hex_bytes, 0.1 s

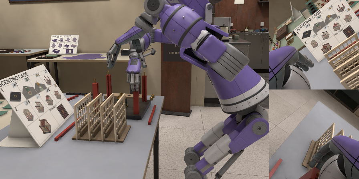R 2 319 1275, -1 100 0, -22 0 -97, 38, tips 15 20 125, 24 73 126, 7 73 126, -10 41 66. L -28 155 952, 0 100 0, 99 0 -17, 96, tips 15 12 123, 21 -106 124, 4 -106 125, -13 -107 122. Base. Camera 481, -1 25 97, 100 2 0

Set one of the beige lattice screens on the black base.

7FF80076B8008008009B3800800800800800800800800800800800800800800800800800800000800800800800800800800800800800800800800800800
